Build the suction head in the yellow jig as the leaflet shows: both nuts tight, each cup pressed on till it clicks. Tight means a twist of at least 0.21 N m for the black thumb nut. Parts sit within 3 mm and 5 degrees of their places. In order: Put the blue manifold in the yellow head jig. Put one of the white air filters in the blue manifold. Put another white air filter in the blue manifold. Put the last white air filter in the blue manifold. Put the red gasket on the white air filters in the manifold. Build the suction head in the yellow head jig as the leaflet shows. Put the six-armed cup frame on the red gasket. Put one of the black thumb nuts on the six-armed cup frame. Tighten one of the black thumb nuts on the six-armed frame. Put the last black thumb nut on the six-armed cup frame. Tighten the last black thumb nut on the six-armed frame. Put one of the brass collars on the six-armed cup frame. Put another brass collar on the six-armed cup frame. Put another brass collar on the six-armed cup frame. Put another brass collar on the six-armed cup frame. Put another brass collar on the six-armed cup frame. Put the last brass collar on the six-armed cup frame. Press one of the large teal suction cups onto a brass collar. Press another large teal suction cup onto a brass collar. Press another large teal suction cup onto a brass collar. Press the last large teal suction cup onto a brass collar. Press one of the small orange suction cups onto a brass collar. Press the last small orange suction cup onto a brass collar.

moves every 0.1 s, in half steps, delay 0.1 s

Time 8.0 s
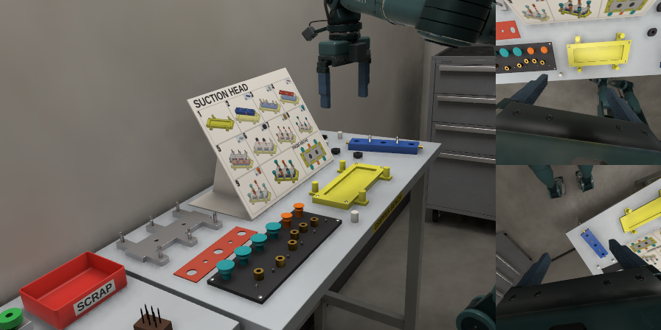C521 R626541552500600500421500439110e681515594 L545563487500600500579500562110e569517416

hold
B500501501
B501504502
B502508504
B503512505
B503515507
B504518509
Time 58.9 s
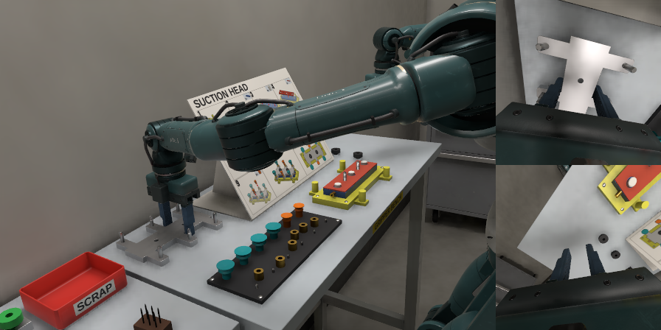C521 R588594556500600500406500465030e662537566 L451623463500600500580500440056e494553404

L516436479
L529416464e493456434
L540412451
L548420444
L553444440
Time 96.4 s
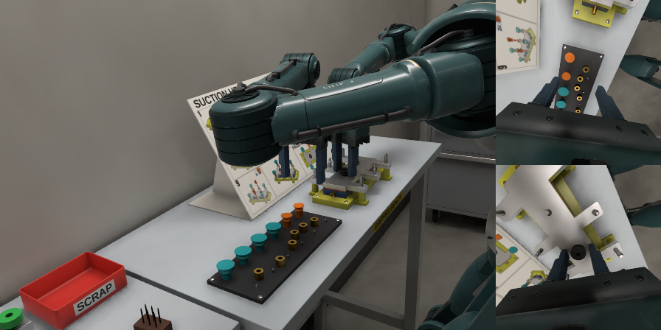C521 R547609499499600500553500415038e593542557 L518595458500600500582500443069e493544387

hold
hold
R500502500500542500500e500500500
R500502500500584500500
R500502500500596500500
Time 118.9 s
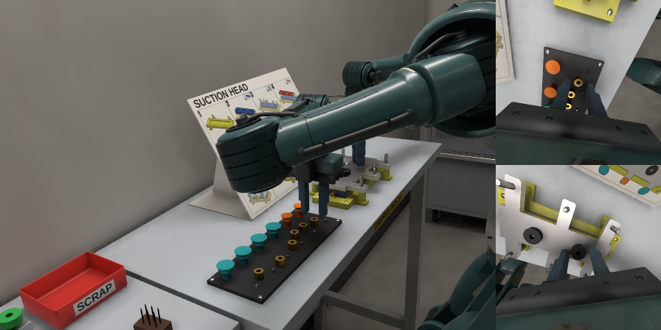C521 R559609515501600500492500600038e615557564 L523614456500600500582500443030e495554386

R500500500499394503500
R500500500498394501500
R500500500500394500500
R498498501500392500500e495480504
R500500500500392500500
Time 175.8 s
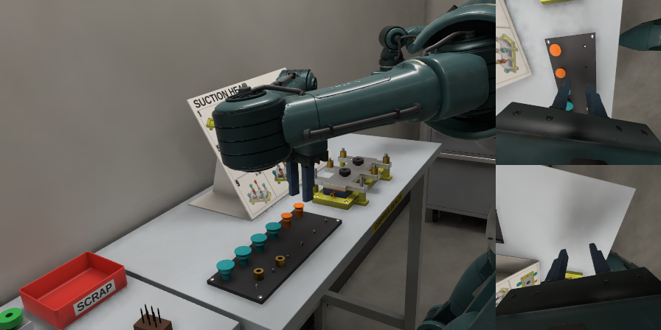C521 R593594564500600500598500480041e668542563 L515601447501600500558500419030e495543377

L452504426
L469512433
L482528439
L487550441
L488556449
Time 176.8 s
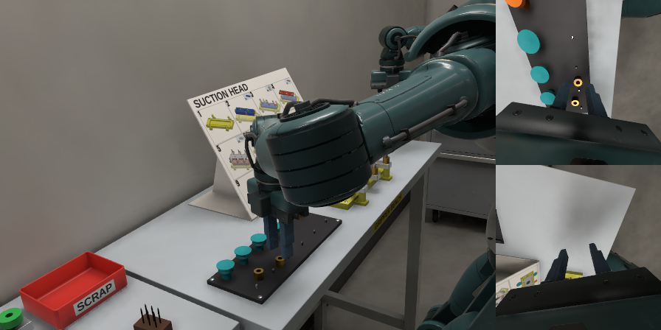C521 R593594564500600500598500480041e668542563 L503613421501600500558499419030e511542349

hold
L500510500
L500518500
L500522500
L500522500
L500514500
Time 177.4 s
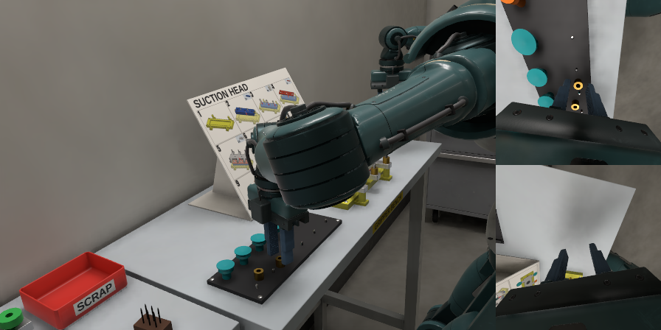C521 R593594564500600500598500480041e668542563 L503617421501600500558499419030e510542349

hold
hold
L500498500500500500482
hold
L500500500
hold
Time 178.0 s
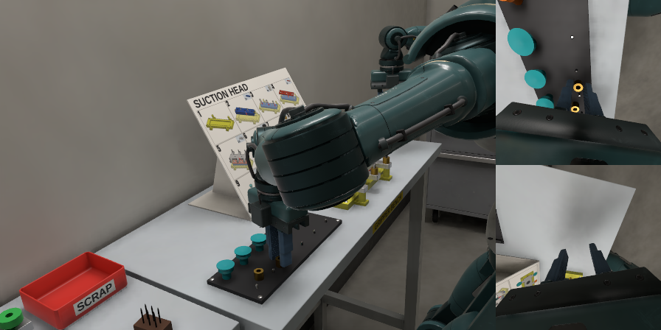C521 R593594564500600500598500480041e668542563 L503618421501600500558499419016e510543350

hold
hold
L500486500500500500496
L500466500
L500436500e505480492
L501416504e504474492
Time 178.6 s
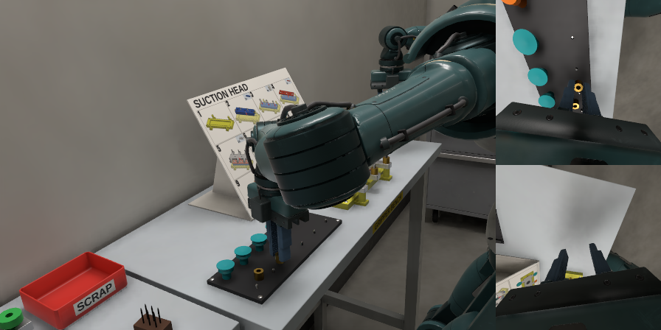C521 R593594564500600500598500480041e668542563 L503615421500600500558499419015e511542349

L509418518
L516436537
L524464566
L530488587
L533498597
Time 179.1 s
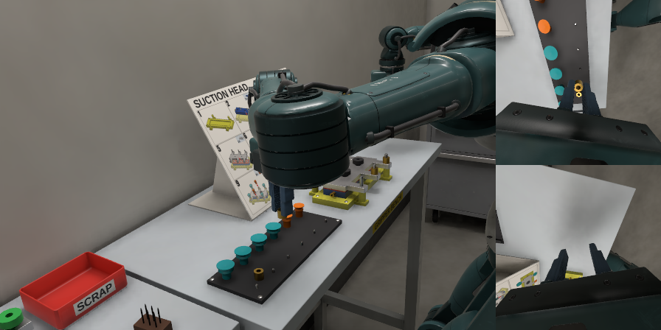C521 R593594564500600500598500480041e668542563 L506596430500600500558499419015e506539355

L534500598e452504607
L534500598
L534500598501500502500
L536500598
L535500596
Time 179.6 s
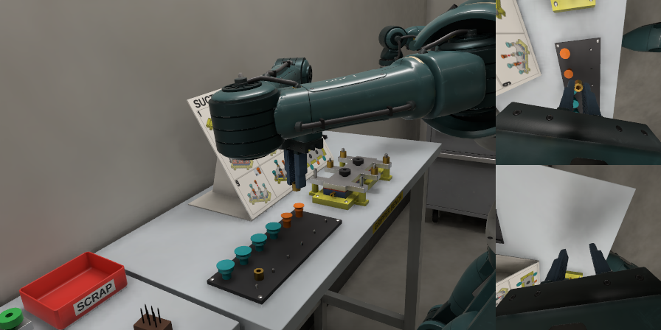C521 R593594564500600500598500480041e668542563 L516596457500600499558499419015e493541386

L535498596
L535500596
L533500597
L532500595e522494594
L530504583
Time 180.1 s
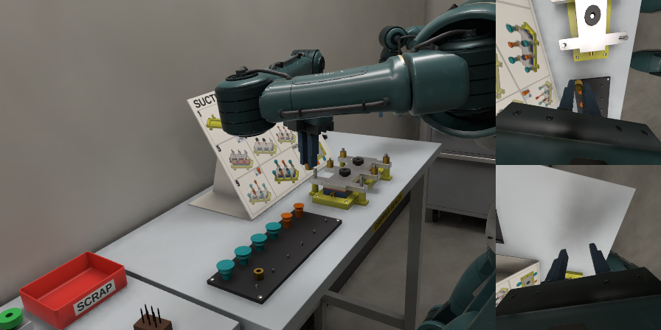C521 R593594564500600500598500480041e668542563 L525596484500600499558499419015e494543416

L523510564
L511522536
L503528514
L499518503
L499506498
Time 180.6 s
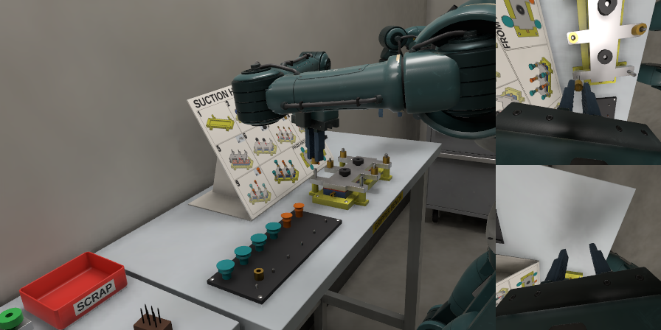C521 R593594564500600500598500480041e668542563 L530600499500600499558499419015e499544431

hold
hold
L500500500500500500490
L500504500
L500506500
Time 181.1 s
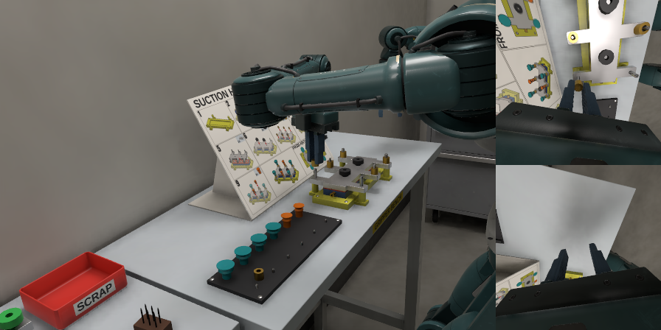C521 R593594564500600500598500480041e668542563 L530601498500600499558500419015e499545430

L500510500
L500510500
L500510500
L500510500
L500512500
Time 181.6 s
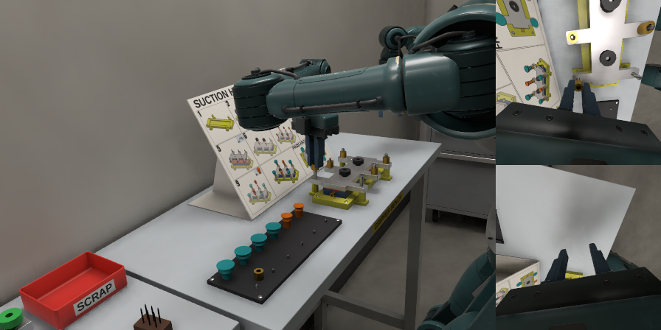C521 R593594564500600500598500480041e668542563 L530604498500600499558500419015e499546430

L500512500
L500510500
L500510500
L500510500
L500510500
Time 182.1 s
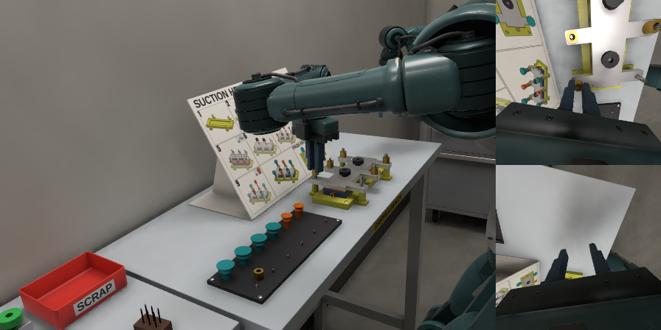C521 R593594564500600500598500480041e668542563 L530607498500600499558500419015e499548430

L500510500
L500508500
L500504500
hold
hold
L500500500500500500515
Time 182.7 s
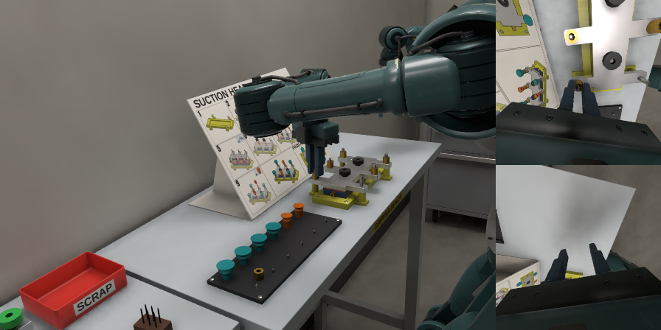C521 R593594564500600500598500480041e668542563 L530609498500600499558500419015e500549430

hold
hold
hold
L500492500
L500476500
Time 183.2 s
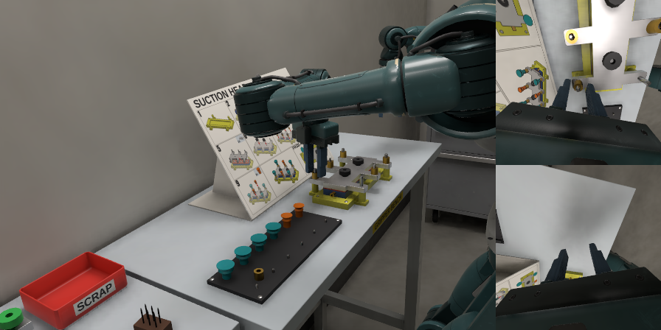C521 R593594564500600500598500480041e668542563 L530609498500600499558500419030e500549430

L495464487
L485464465
L474476441
L464488419
L459498406e474488399
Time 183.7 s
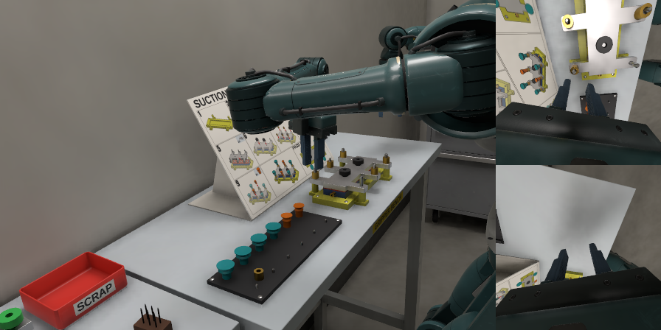C521 R593594564500600500598500480041e668542563 L527601491500600500558500419030e496545423

L457502401
L457500401
L458500402
L458500402
L458500402
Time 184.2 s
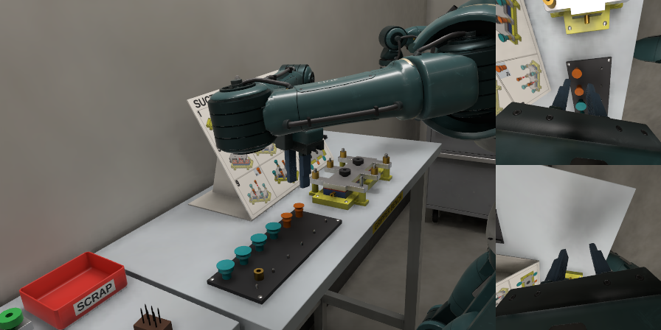C521 R593594564500600499598500480041e668543563 L516601464500600500558500419030e493543393

L456500403
L456502403499498498500
L458502402e545484401
L458500402e550478405
L459500404
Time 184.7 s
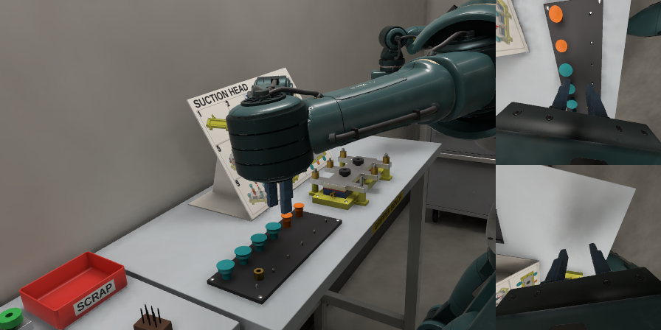C521 R593594564500600499598500480041e668542563 L504601437501600500559500419030e502541362

L459502404
L464518418
L476546445
L485558471
L494550489
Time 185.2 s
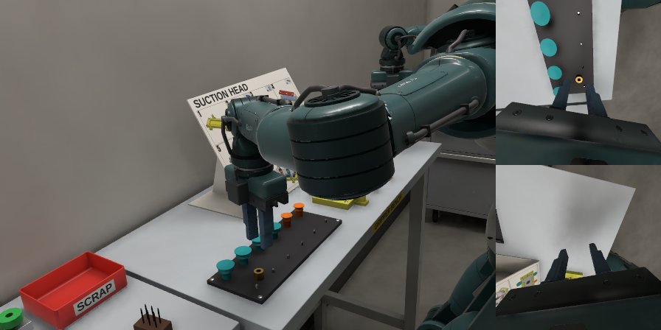C521 R593594564500600500598500480041e668542563 L494606414501600500559500419030e516538343

L499532498
hold
hold
hold
hold
L500510500
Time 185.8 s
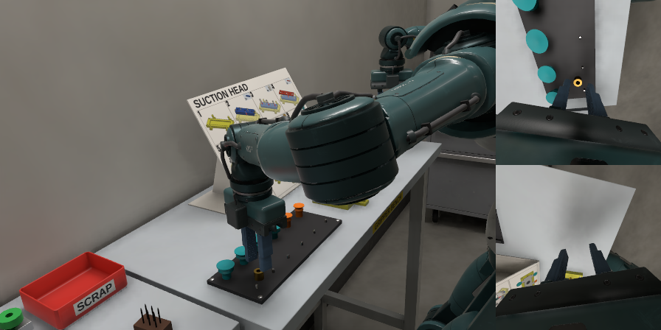C521 R593594564500600500598500480041e668542563 L494613413500600500559499419030e515539344

L500520500
L498522501
L500520500
L500514500
L500504500
